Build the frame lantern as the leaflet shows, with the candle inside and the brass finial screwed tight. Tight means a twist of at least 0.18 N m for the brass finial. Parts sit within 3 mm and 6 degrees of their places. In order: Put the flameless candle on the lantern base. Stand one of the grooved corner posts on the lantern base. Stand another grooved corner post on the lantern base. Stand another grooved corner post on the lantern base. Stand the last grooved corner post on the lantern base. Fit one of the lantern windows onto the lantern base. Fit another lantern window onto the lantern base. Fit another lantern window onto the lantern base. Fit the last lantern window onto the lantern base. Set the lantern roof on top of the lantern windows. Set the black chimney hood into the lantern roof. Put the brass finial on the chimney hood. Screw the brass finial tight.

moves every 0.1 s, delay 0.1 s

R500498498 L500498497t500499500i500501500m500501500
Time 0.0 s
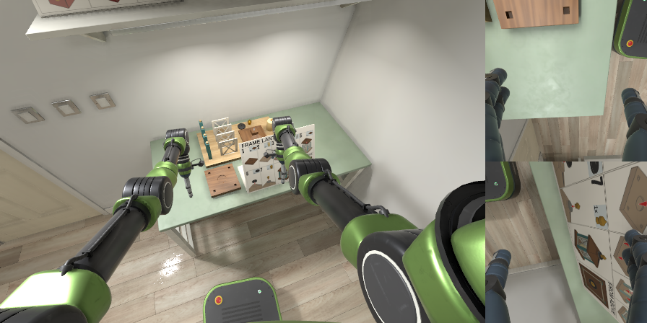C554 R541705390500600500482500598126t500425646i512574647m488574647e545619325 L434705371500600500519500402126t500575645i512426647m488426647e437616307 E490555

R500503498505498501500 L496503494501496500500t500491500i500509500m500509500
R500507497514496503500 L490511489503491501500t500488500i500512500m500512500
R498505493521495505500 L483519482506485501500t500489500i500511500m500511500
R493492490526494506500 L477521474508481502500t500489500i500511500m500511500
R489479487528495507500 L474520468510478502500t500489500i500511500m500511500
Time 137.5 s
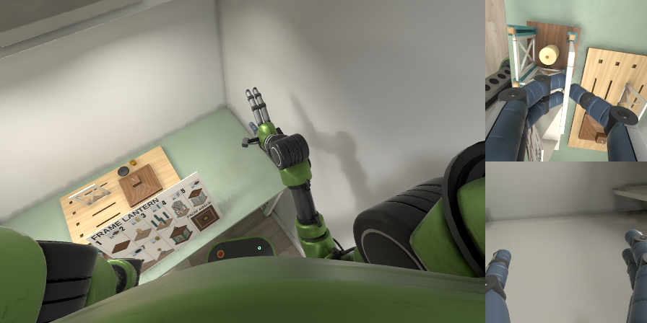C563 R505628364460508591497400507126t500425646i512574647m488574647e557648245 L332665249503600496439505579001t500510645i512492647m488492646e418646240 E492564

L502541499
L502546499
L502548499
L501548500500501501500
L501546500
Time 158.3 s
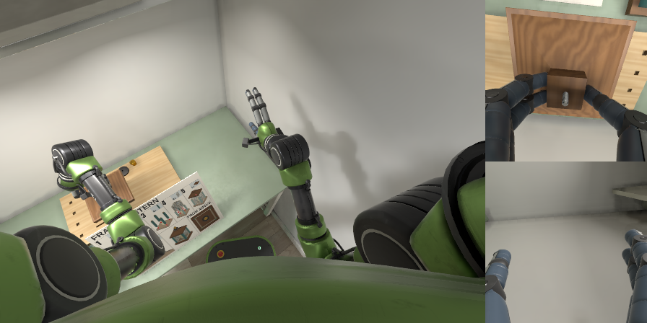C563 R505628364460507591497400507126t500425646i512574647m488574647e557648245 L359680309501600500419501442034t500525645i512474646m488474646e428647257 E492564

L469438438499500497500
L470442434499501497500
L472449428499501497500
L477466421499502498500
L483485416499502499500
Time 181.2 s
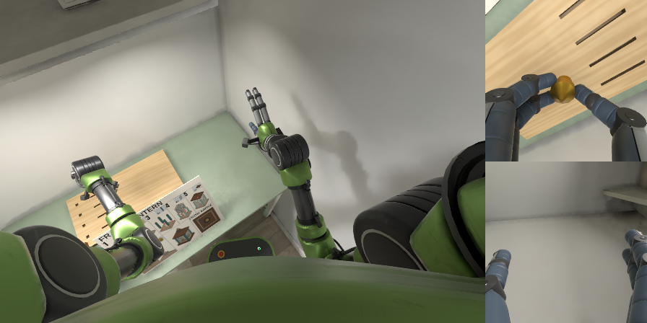C563 R505628364460507591497400507126t500425646i512574647m488574647e557648245 L351705318502600500400502502018t500516644i512481646m488482646e427647257 E492564

L489462416498465499500
L489462416499465499500
L490462416499465498500
L489461416499464498500
L489462417499464498500
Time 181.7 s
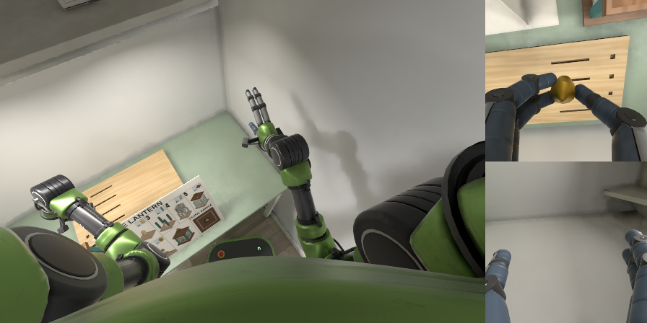C563 R505628364460507591497400507126t500425646i512574647m488574647e557648245 L347691285504600501410503456017t500516644i512481646m488482646e433649247 E492564

L489462417499464499500
L490464416498465499500
L491470417499466499500
L492478420499468499500
L495490433499473499500
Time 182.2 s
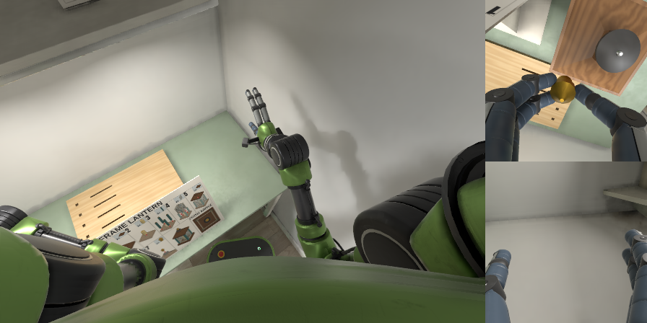C563 R505628364460508591497400507126t500425646i512574647m488574647e557648245 L344677254505600503440505420017t500516644i512481646m488482646e431649244 E492564

L497498449499480499500
L499502469499488499500
hold
hold
hold
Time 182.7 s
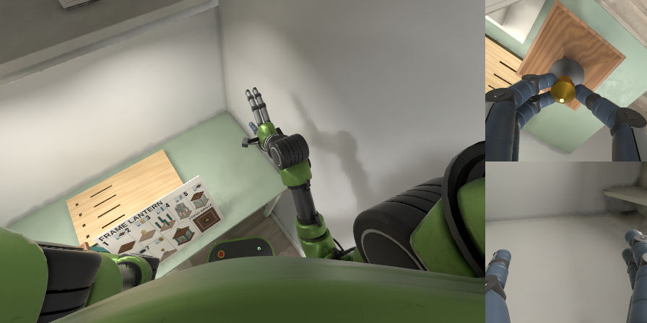C563 R505628364460508591497400507126t500425646i512574647m488574647e557648245 L343676238505600503460505409017t500516644i512481646m488482646e428648243 E492564

hold
L500504499499500500500
L500508499498500500500
L500510499
L501509499499501500500
L501506499500506500500
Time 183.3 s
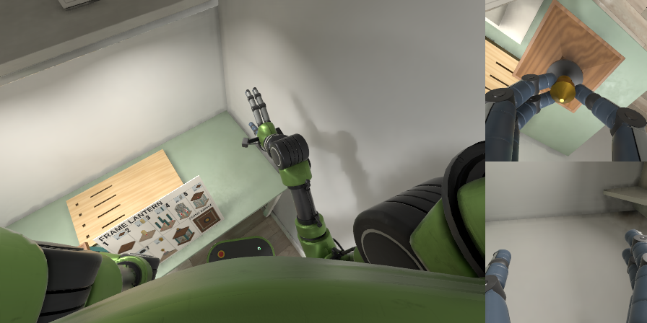C563 R505628364460508591497400507126t500425646i512574647m488574647e557648245 L342678237505600502460504408017t500516644i512481646m488482646e428648243 E492564

L501502499500513500500
L500500500500526500500
L500500500500538500500
L500500501501552500500
L500500500501559500500
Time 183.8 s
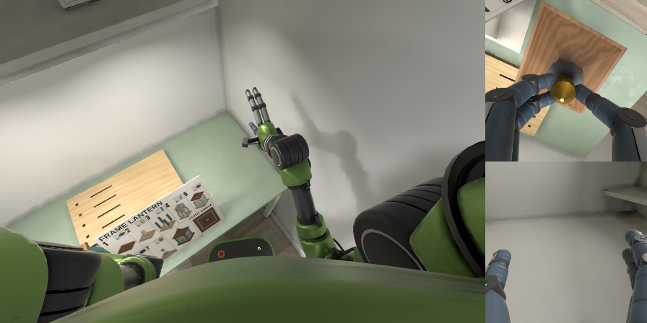C563 R505628364460508591497400507126t500425646i512574647m488574647e557648245 L342680238506600500441504420017t500516644i512481646m488482646e431649242 E492564

L500500500500557501500
L500500500500548501500
L500500500500532502500
hold
hold
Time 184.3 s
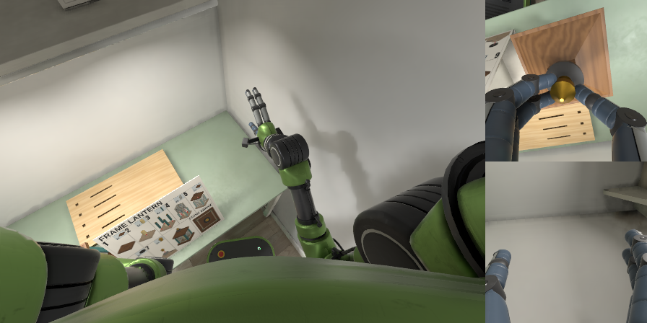C563 R504628364460508591497400507126t500425646i512574647m488574647e556648245 L342680238505600496403504476017t500516644i512481646m488482646e438649241 E492564

hold
Lt500479491i500522490
hold
L501500499t500484493i500517493m500515494
L502498499502499502500t500494498i500506498m500505498
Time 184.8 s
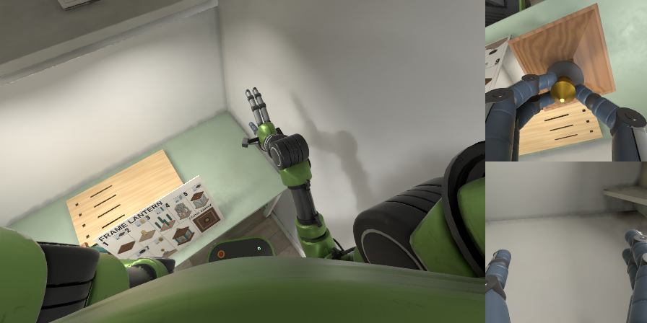C563 R505628364460508591497400507126t500425646i512574647m488574647e557648245 L342680238504600496402503482017t500516645i512481646m488483645e439649241 E492564

L503496498504498503500t500501500i500499500m500499500
L503496498505492500500t500502500i500498500m500498500
L501497498505485495500t500503500i500497500m500497500
L500498498507469487500t500503500i500496500m500496500
L499499497511453479500t500507500i500495500m500494500
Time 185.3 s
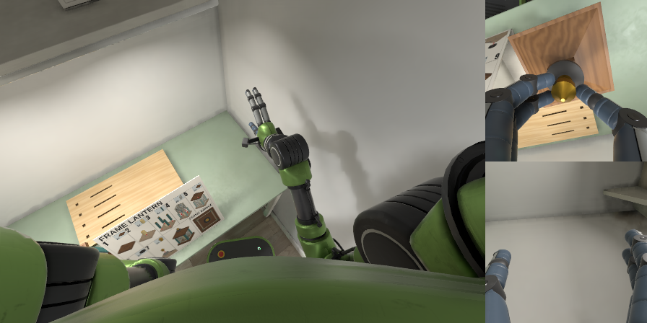C563 R505628364460508591497400507126t500425646i512574647m488574647e557648245 L343679238504600501403504475024t500520645i512479646m488480646e440649241 E492564

L499500496516441475500i500497500m500496500
L499500495521436475500
L500499494525434478500
L502498493528434483500
L505497492526432490500m500499500
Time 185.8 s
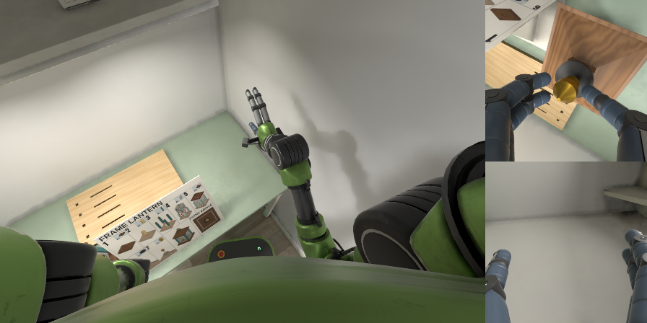C563 R505628364460508591497400507126t500425646i512574647m488574647e557648245 L343680238520592534449540424035t500527645i512475646m488475646e423647239 E492564

L507497494522431496500
L508498497514428500500
L508499500507427501500
L507499502503426500500
L507500504501425500500
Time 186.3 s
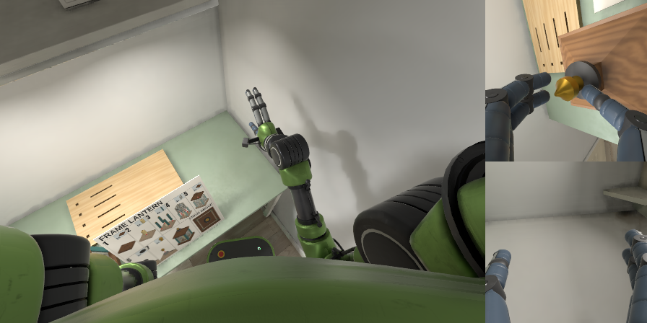C563 R505628364460507592497400507126t500425646i512574647m488574647e557648246 L343679237476577559528564428036t500527645i512475646m488474646e432649238 E492564

L506499505500425500500
L505500505500425500500
L503499504500425500500
L502499504500426501500
L501499505500426500500
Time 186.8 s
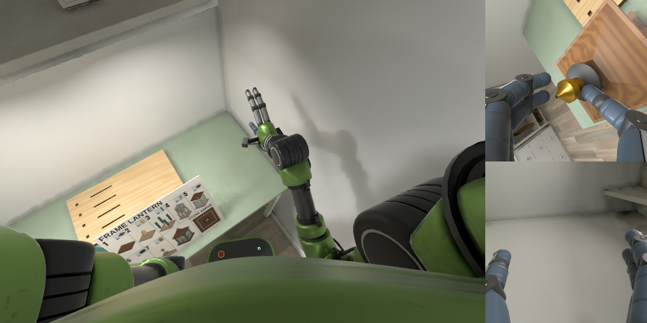C563 R504628364460508592497400507126t500425646i512574647m488574647e556648245 L344679238437577511576564486036t500527645i512475646m488474646e448649241 E492564

L499499506500426501500
L497500506501425500500
L497500505501425500500
L496500504501424500500
L495499503500424500500
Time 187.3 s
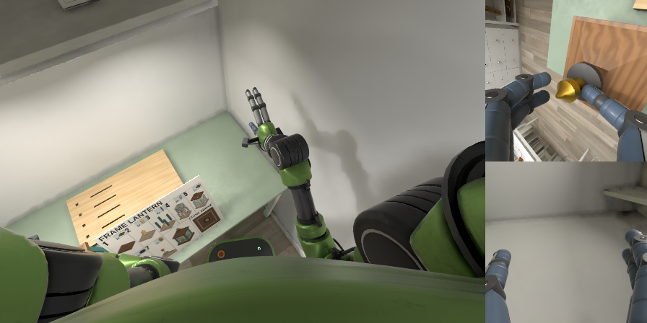C563 R504628364460508591497400507126t500425646i512574647m488574647e556648245 L343679239457577452552564556036t500527645i512475646m488474646e439649241 E492564

L494499502500424500500
L494499500500425500500
L494499498500425501500
L495499497500426501500
L496499497500435501500
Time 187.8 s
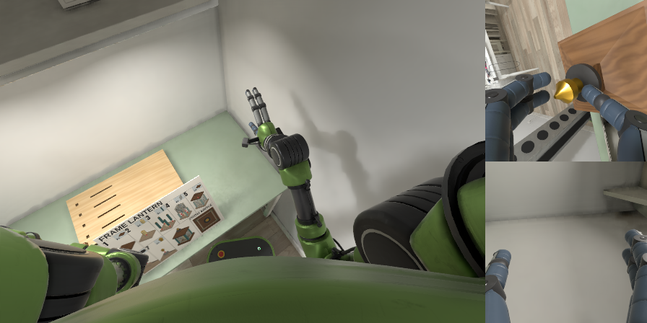C563 R505628364460508591497400507126t500425646i512574647m488574647e557648245 L342679239519576438479565573036t500527645i512475646m488474646e418646245 E492564

L497500496500447501500
L499500497500465501500
hold
hold
hold
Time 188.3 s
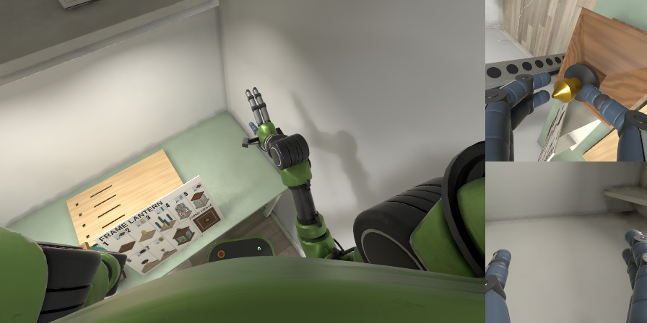C563 R505628364460508591497400507126t500425646i512574647m488574647e557648245 L342679239553576463437565543036t500527645i512475646m488474646e408643244 E492564

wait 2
L501499499
hold
Lt500496500i500504500m500504500
hold
Lt500496500i500504500
